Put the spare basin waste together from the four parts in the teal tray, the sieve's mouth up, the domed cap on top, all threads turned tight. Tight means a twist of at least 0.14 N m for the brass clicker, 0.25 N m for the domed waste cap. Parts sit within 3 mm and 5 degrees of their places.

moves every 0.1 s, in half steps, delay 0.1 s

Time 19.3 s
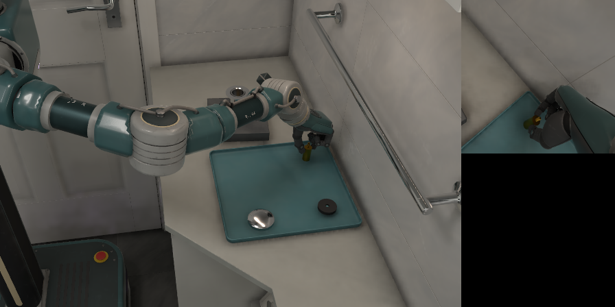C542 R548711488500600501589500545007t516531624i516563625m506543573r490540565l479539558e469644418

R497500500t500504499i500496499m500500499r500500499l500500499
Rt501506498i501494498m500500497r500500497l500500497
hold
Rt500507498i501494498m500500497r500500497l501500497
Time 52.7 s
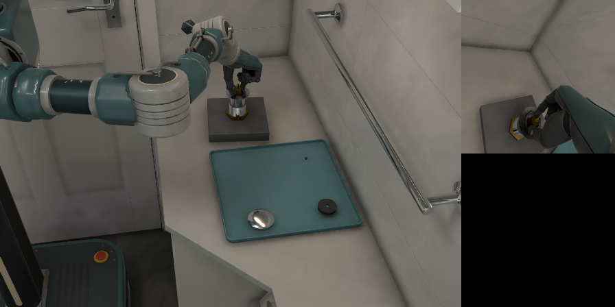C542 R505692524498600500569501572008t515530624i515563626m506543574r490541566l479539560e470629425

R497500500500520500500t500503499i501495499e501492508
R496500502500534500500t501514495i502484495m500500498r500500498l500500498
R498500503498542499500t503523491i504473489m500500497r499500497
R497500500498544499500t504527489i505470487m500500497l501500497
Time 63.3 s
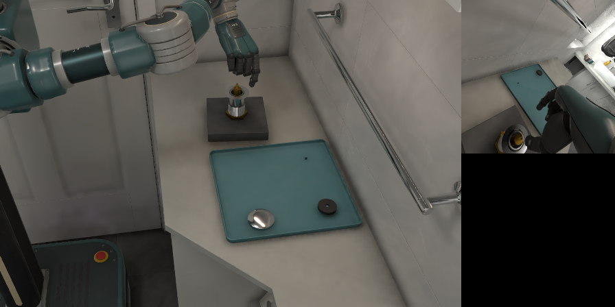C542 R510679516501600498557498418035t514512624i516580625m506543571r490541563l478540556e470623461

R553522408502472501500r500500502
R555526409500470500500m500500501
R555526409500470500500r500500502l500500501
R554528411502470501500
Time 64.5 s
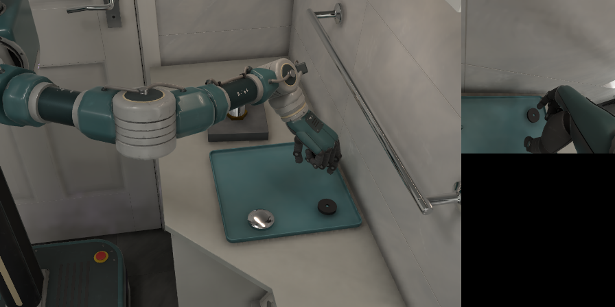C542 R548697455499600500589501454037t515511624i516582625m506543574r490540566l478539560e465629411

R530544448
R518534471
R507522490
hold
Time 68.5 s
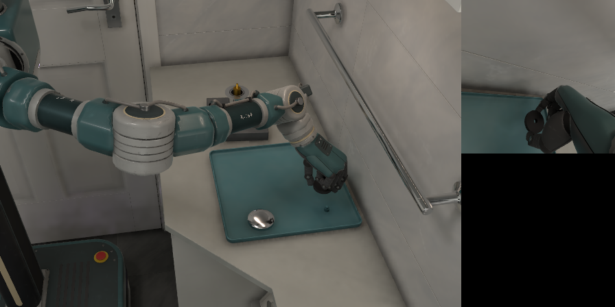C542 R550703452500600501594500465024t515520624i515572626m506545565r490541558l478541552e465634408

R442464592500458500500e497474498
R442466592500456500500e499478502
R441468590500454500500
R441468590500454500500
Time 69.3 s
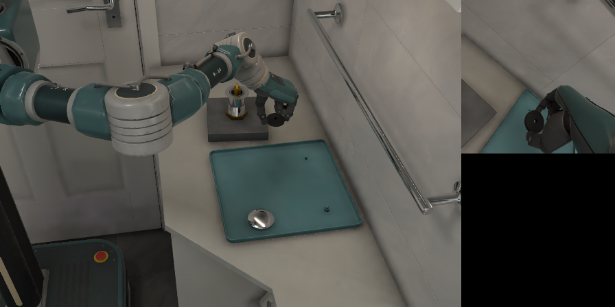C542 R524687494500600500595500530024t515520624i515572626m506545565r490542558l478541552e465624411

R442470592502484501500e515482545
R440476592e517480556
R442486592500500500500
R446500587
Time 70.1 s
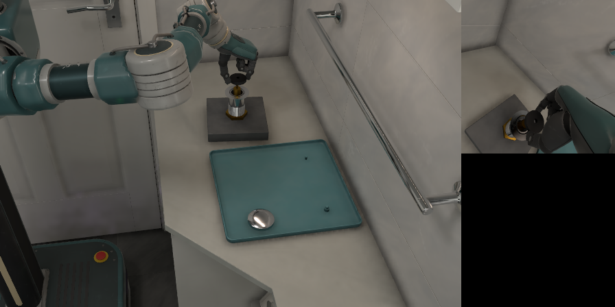C542 R505684523500600501593500537024t515520624i515572626m506545565r490542558l478541552e470620431

hold
hold
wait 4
R498504503
R498508503
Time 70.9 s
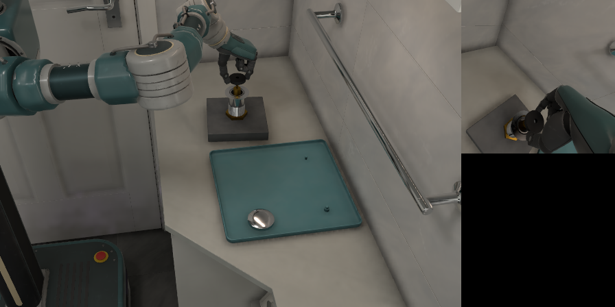C542 R505684524500600501593500537024t515520624i515572626m506545565r490542558l478541552e470620431

R498514503
R498518503
R498520503e502506504
R499520502
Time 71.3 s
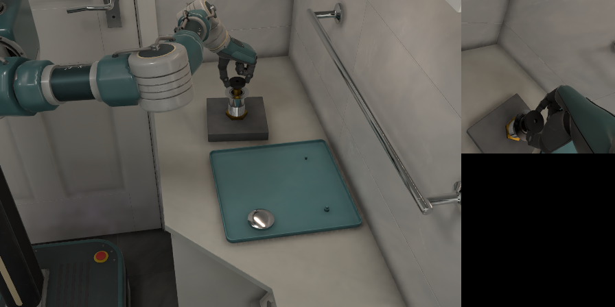C542 R505687524499600501593500537024t515520624i515572626m506545565r490542558l478541552e471622432

R499514502
R499510502t501505500i500494499
Rt500502500i500498500
R497502500498498499500t500499500i500501500
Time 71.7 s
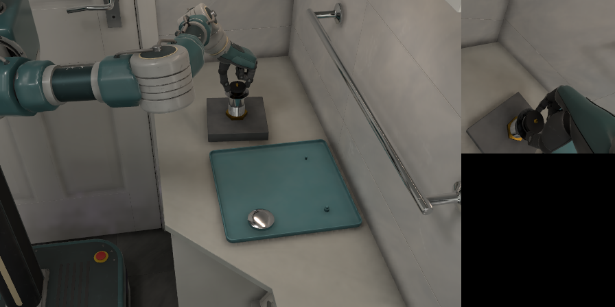C542 R505690524500600501593500537025t515519625i515572626m506545565r490542558l478541552e471623433

R497500500498496499500t500499500i500502500
Rt500498500i500502500
Rt500498500i500502500
Rt500495500i500506500m500500501r500500501l500499501
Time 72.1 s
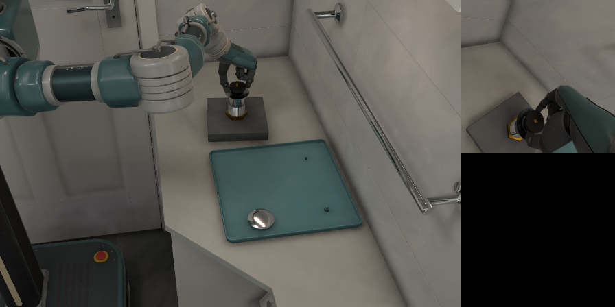C542 R505690524500600500592500539028t515517624i515575626m506545565r490542558l478541552e471623432

Rt500497500i500505500m500499505r500499504l501498503
Rm500499507r500499504l501498503
Rt500499500i500502500m500499507r500500504l501499505
R496488502t500494500i500507500r500501503l500500504
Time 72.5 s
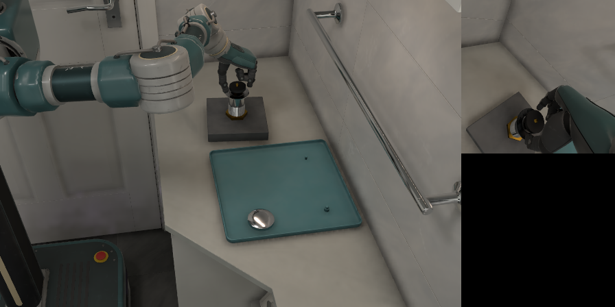C542 R505690524500600500592500538032t515514624i515579626m506544571r490541562l479539555e471623432

R498474499500498500500t500490500i500510500m500500502r500500502l500500503
R500462483500496500500m500500501r500500502l500500502
R502464460500494500500
R505488430500494500500r500499501e480496427
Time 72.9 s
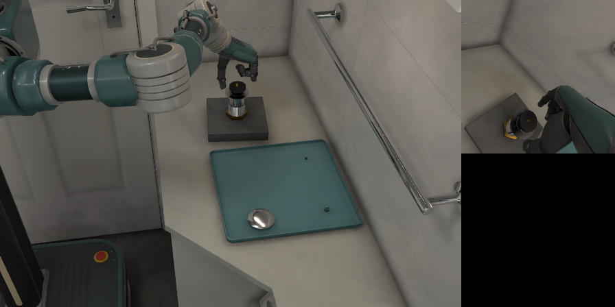C542 R505684520500600500591500541047t515505625i515589626m506544574r490541565l479539559e469620427

R510514407500492500500r500499501e473508410
R511528398502490501500e466518402
R510532397502490501500
R510530397500488500500
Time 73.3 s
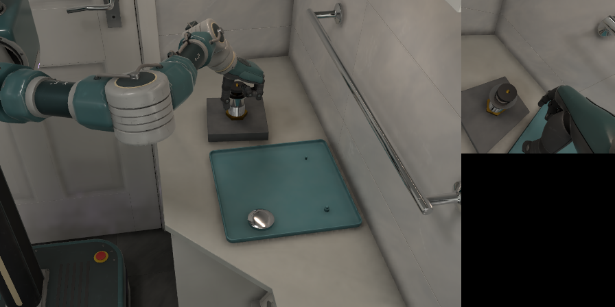C542 R508687500500600501589500546047t515504624i515589626m506544574r490540566l479539559e465622412

R511530398500488500500
R511530398500488500500e448520424
R511530398500488500500e445516429
R512528396500488500500e445520436
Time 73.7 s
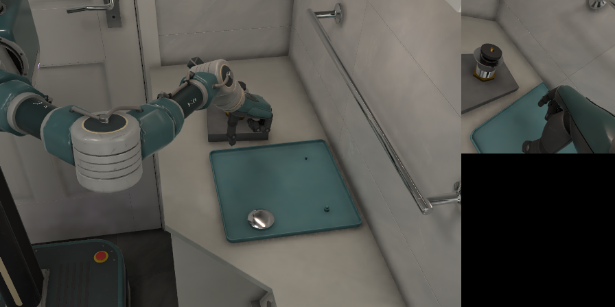C542 R511694477500600501584499554048t515504624i515589626m506544574r490540566l479539559e454627393

R511530395499490502500e446520445
R511530398500490500500e447518450
R512530400500488500500e451520458
R510532407500490500500e462516471
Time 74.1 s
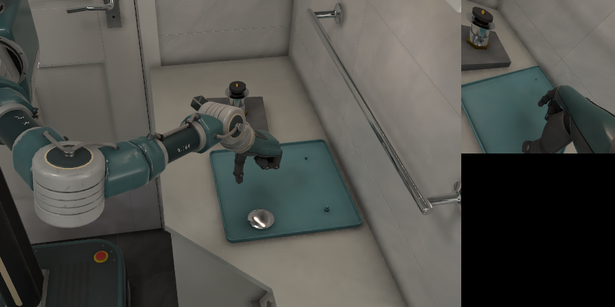C542 R515702451500600501579499562048t515504624i515589626m506544574r490540566l479539559e440632378

R508530420500490500500
R507520446498492499500
R502516470498494499500
R501508488
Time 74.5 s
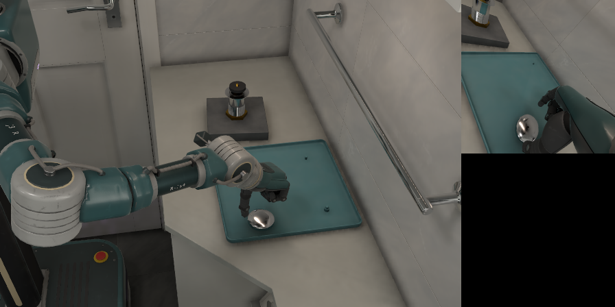C542 R517707438500600501575500566048t515504624i515589626m506544574r490540566l479539559e436635375

R498502499500498500500
hold
hold
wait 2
R499506502
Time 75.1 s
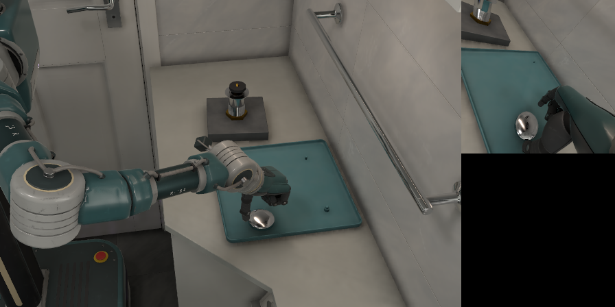C542 R517708437500600501575500567048t515504624i515589626m506544574r490540566l479539559e435636374

R499516502
R500530500
R500540500
R500536500
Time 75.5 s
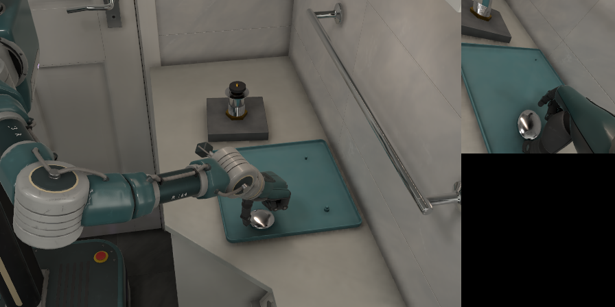C542 R517713437499600501574500567048t515504624i515589626m506544574r490540566l479539559e436637375

R499522502
R499508502
Rt500501500
Rt500506500i500496500m500500499r500500499l500500499
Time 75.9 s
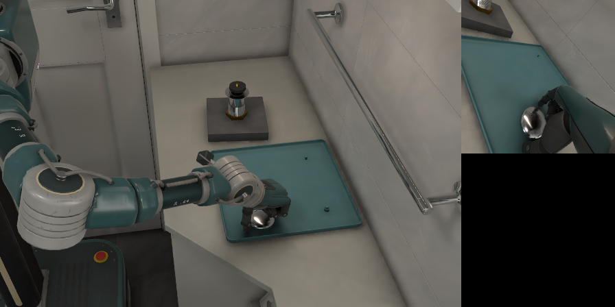C542 R518717437500600501575499567048t515503624i515589626m506544574r490540566l479539559e438638376

Rt500508500i500494500m500500497r500500497l500500497
Ri500494500l501500497
Rt500508500i500494500m500500497r500500497
Rt500507500i500494500m500500497r500500497l501501498
Rt500507500m500500497l500500498
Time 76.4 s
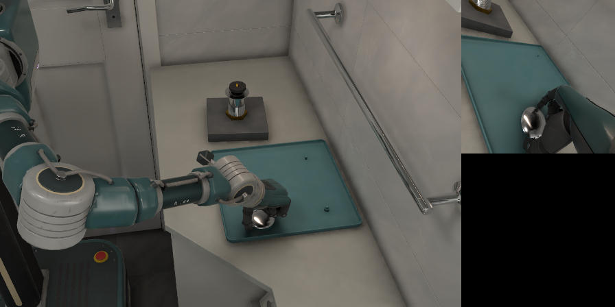C542 R518717437500600501575499567041t515508624i515584626m506544571r490540563l479539556e438638376

Rt501507500i501495500m500500497r500501497l500500498
Ri501495500m500500497l500501498
Rt500507500
Ri500495500r499501499
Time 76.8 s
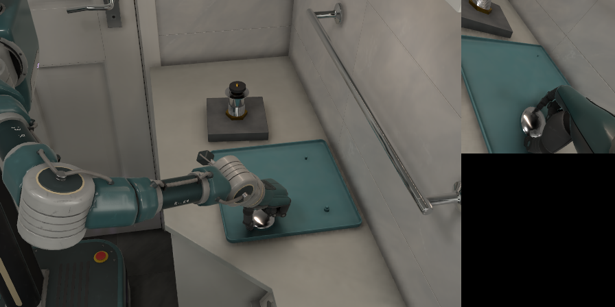C542 R518717437500600501575499567036t515511624i515581626m506544567r491541559l479540554e438638376

hold
R496502502
R496490502
R497476505500498500500
R493454527500488500500
R490442552498476499500
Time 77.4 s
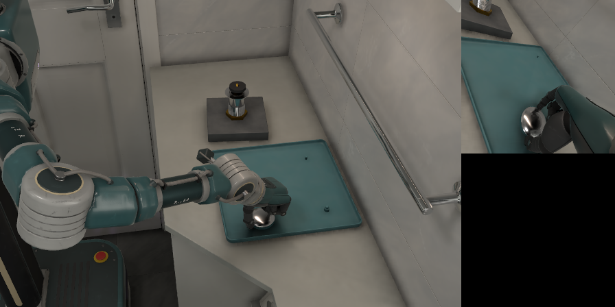C542 R518715437499600501574500567035t515512625i515581626m506544566r490542559l479541553e437638376

R486442578498468499500e528480522
R483452596500462500500e540484531
R483454603500458500500e545492537
R483456603500454500500e549490545
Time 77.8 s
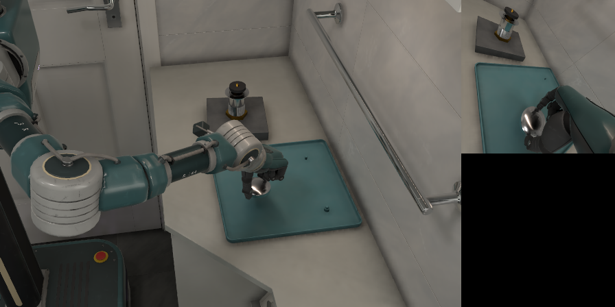C542 R515703453500600500557500582035t515513625i515581626m506544566r490542559l479541553e442635380

R482456602500450500500e552494551
R484454602500448500500e555494561
R483454603500448500500e556494569
R483454603501446498500e556500577
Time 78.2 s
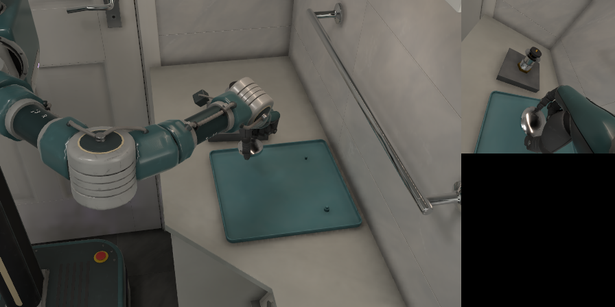C542 R512693478500600500519500598035t515513625i515581626m506544566r490542559l479541553e457632395

R482456602501446498500e551498580
R482458602500448500500e548492591
R483460603500450500500e546494601
R485468604500454500500e540502607
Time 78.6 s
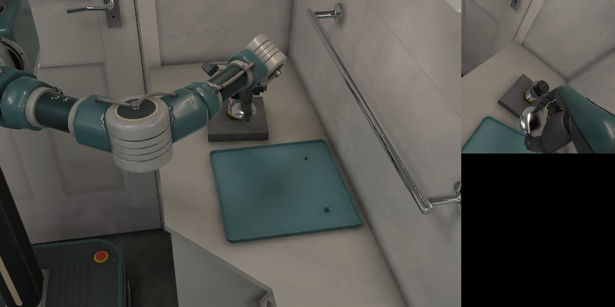C542 R508684497500600500483500599035t515513625i515581626m506544566r490542559l479541553e465631410

R484484602500458500500e531504608
R485498590500460500500e522506604
R488504565501464498500
R491506540501472498500
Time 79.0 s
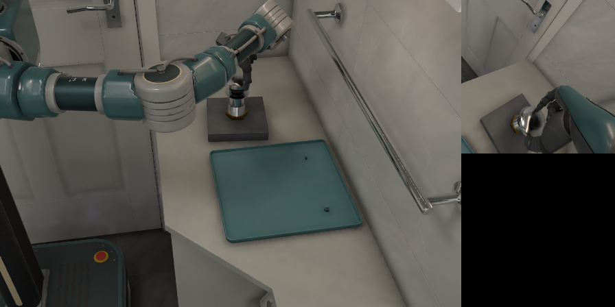C542 R505681519499600501452499588035t515513625i515581626m506544566r490542559l479541553e472631433

R494502518500484500500
R497500505
hold
hold
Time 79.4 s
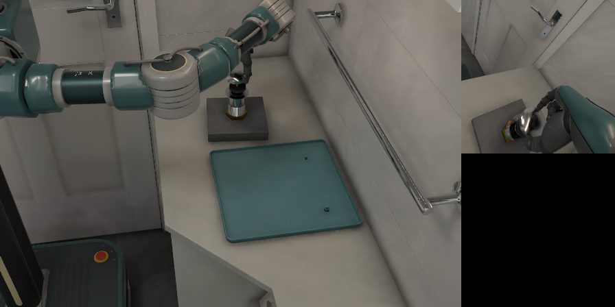C542 R504681524499600501440499580035t515513625i515581626m506544566r490542559l479541553e473632441

hold
R499504502
R502506501499500502500
R503508500498500503500
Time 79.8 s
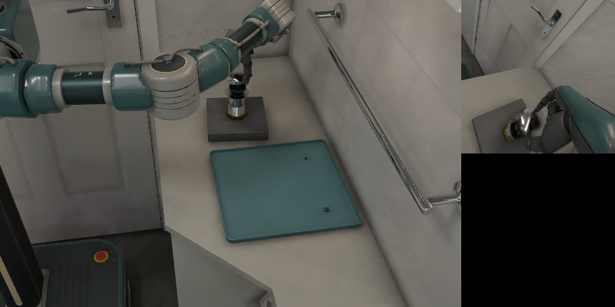C542 R504682524499600501440499580035t515513625i515581626m506544566r490542559l479541553e473633441

R502510501498500503500
R499510502
R497510500
R497510500
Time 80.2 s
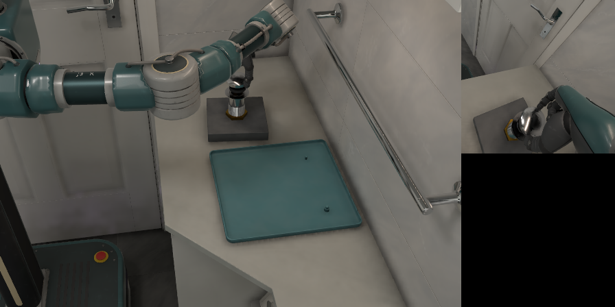C542 R505685524497600500440499580035t515513625i515581626m506544566r490542559l479541553e473634443

R499510502
R499508502
R497508500
hold
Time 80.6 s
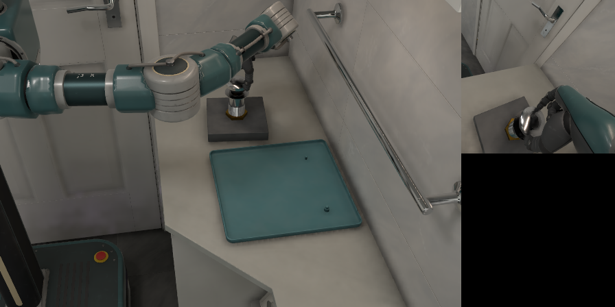C542 R505687524497600500440499580035t515513625i515581626m506544566r490542559l479541553e473635443

Rt501506499i500494499
R499500502
hold
hold
hold
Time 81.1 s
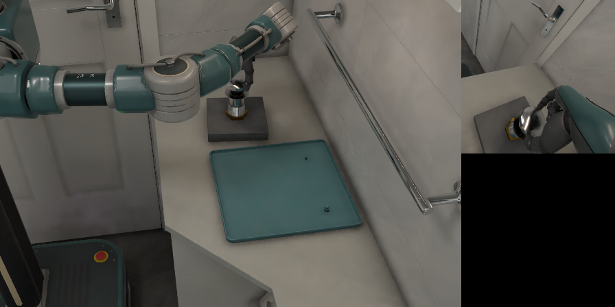C542 R505687524497600499440499580034t515513624i515582625m506544566r490542559l479541553e473636443

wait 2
R496500502497530500500i501493500
R496500502497562500500t500506500i501492500m500501500
R496500499498582499500t501507500m500501499r500501499e490474427
R496502499498594499500l500500499e486444436
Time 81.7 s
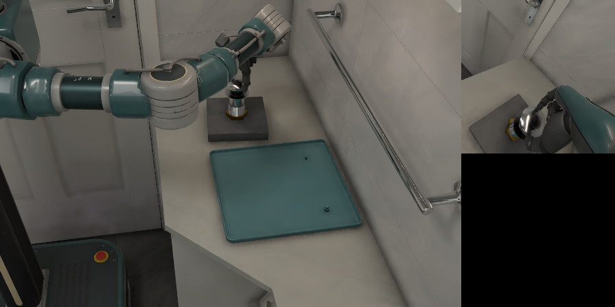C542 R505687524497600499467500594035t514513624i515581625m506544566r490542559l479541553e473635437

R496502502498590499500t503507500
R496502502500580500500e482426480
R496502502500574500500
R496502502498570499500
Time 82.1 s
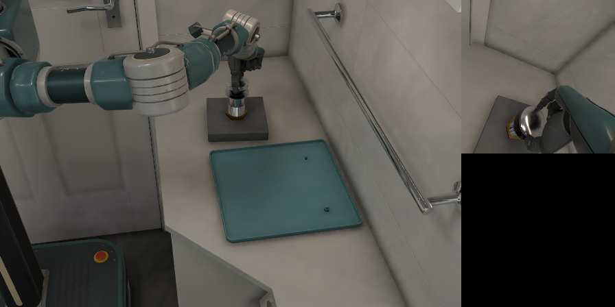C542 R505687524496600500529501596035t514513624i515580626m506545565r490542558l478541552e469620427

R496502502498566499500
R497502500498566499500e484438543
R496504502496572499500e497478535
R496504502496580499500e507506535
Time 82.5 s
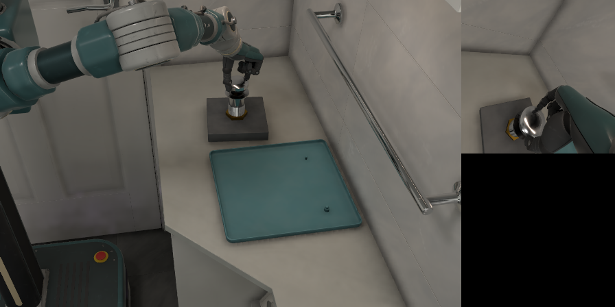C542 R505687524496600500572503570035t514512624i515580626m506545565r490542558l478541552e465604433

R498504503497586498500
R498502503497596498500e513520561
R498500506497604498500e519540570
R499502504497608498500
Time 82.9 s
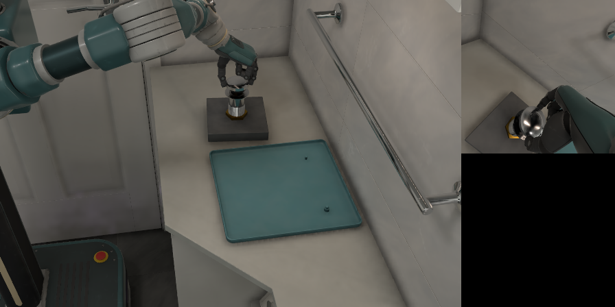C542 R505687524496600501600504509035t514512624i515579626m506545565r490542558l478541552e466605442

R498502503494608498500t504509499i500496499
R498500506494608498500
R500500507497606498500e503558586
R500500507497606498500e508592572
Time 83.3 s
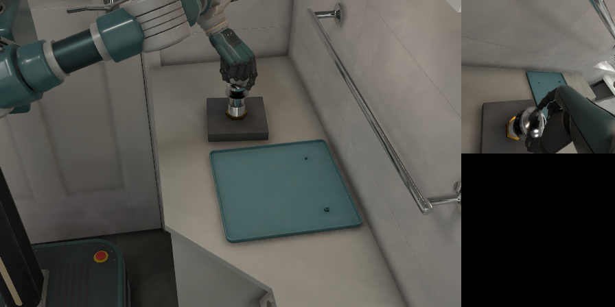C542 R505687524497600501575503434036t513512624i514580625m506545565r490542558l478541552e467611461

R498500503496604499500e501596567
R494500501496592499500e488556565
R493500500497572500500t501505500i500495500e481514555
R494500501500540497500t500501500i500498500
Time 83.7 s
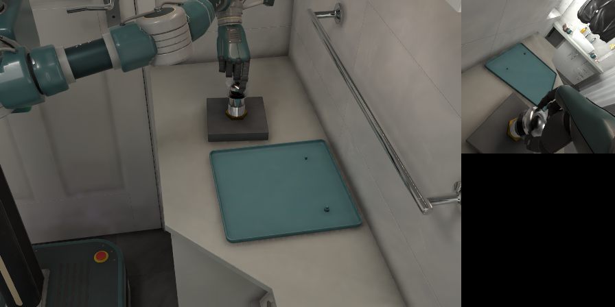C542 R505688524498600500514500401034t516514624i515582625m506545565r490542558l478541552e467627474

R494500501502508494500t499499500i499500500
R493500500502470497500t499497500i500501500e512510472
R496500499500440500500t499497500i500501500
R498500499500416500500t499497500i500502500e517494441
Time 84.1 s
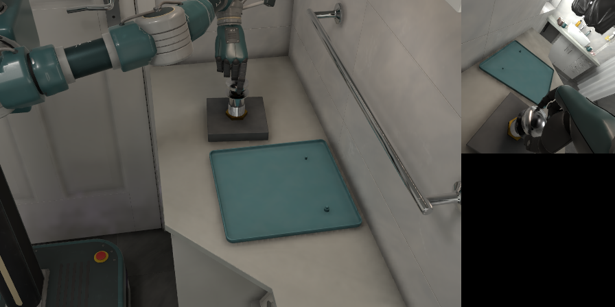C542 R504688524500600501518501402037t516512624i514584625m506545565r490542558l478541552e467627475

R498500499498400499500t499495500i500504500m500500502r500499502l500500501
R498500499500394500500i501503500m500499505r500499504l500499504
R498502499500394500500t500497500m500500506l500499503
R498502499500394500500m500500506r500500504
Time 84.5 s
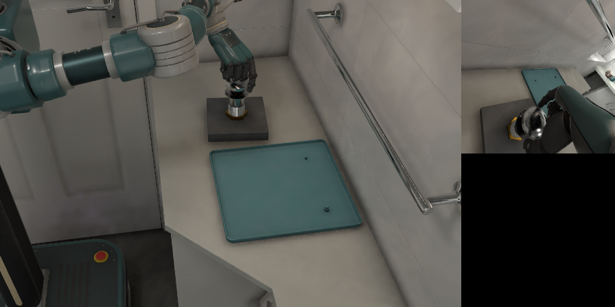C542 R505688524499600501581501441043t515507624i515587625m506544568r490541561l478540555e471624460

R498500499500394500500m500500504r500500502l500500502
R497500500502394501500m500499503r500500502
R497502500502396501500r500500502e493506407
R497502500502398501500m500500501l501500502
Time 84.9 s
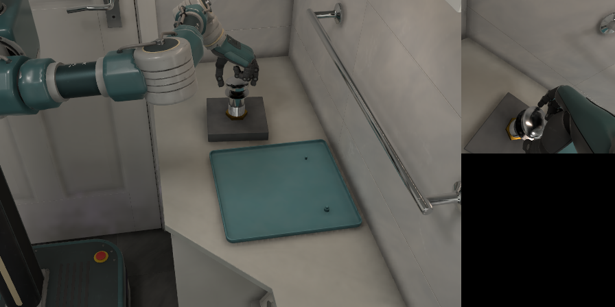C542 R504688524499600500596501527044t515506624i515587625m506543574r490541564l478540557e471624435

R498500503502402501500
R499500502502412501500r500499501e492518453
R500498503503422500500l500500501
R500498503503426500500r500499501l500499501
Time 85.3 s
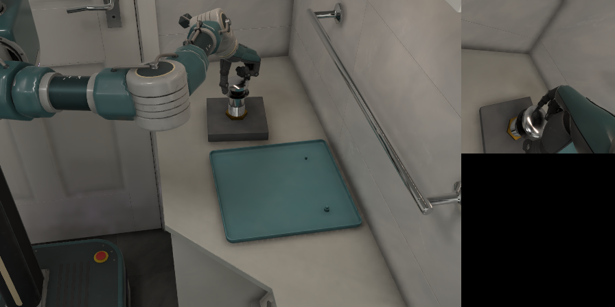C542 R504688524499600500564501577044t515506624i515587625m506544574r490541565l479540559e470626425

R499500502502426501500
R499500502502426501500e507558510
R498500503500424500500
R498500503500412500500e511590554
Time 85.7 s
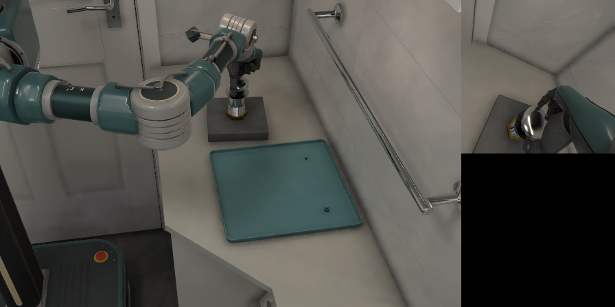C542 R505688524499600500514500599044t515506624i515587625m506544574r490540566l478539560e470634424

R496498502500404500500t500504500i500496500
R497502500500412500500t500506500i500494500
R499496502501428498500i500494500
R497500500498458499500t500505500i500496500
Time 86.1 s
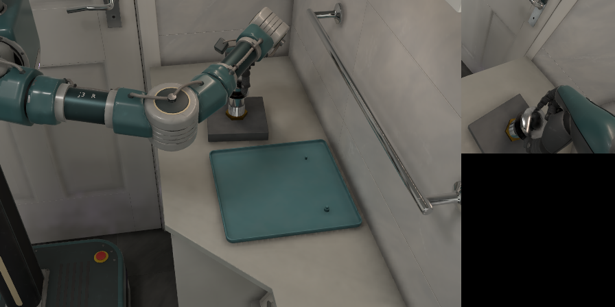C542 R505688524499600501451499587038t515510624i515583625m506544574r490540566l478539560e472647437

R497500500498484499500i500497500m500500499r500500499
Rt500507500i500494500m500500497r500500497l501500497
hold
R496500502500506500500t500509500i501491500m500500497r500500497
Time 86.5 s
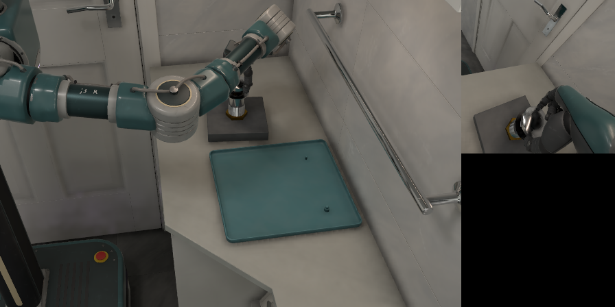C542 R504688524499600501440499580035t515512624i515581625m506544572r490540564l479539557e473647443

R496500502498530499500t500510499i501490499m500500497r500500497l501501497
R497500500498558499500t501512499i501490499m500500497
R497502500500580500500m500500497r500500497l500501498e490496427
R497502500500592500500m500500497r500500497l500500498
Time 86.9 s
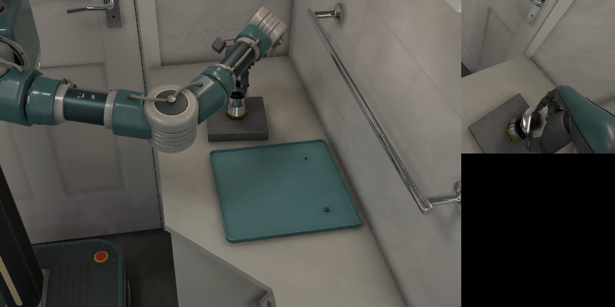C542 R505688524500600500475500597035t514512624i515580625m506544568r490540560l479540554e472647432

R497502500500592500500t502511499m500500497l500500498
R497502500500586500500
R496504502500584500500t503510499m500500497r500501498l500501498
R496504502500584500500
